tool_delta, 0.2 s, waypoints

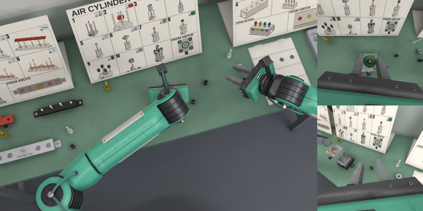R 228 1183 477, -65 57 51, 61 -1 79, 32. L 19 1190 435, -6 82 58, 100 0 9, 31. Camera 1373, 0 95 30, 100 0 0

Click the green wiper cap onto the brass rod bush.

R500500500 L496499505500500500490
